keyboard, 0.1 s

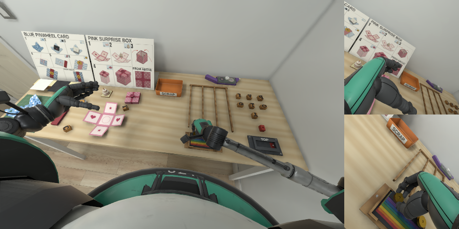R 121 573 261, 1 100 1, -10 -1 99, 15, tips 11 33 123, 24 64 125, 5 62 124, -10 43 56, -22 42 51. L -280 333 304, 88 34 33, 33 4 -94, 96, tips 15 12 123, 21 -106 124, 4 -106 125, -13 -107 122, -28 -104 102. Base. Camera 618, 0 84 55, 100 0 0

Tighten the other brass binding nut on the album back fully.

R> e1 x15 thumb 1 -1 0 middle 0 1 1
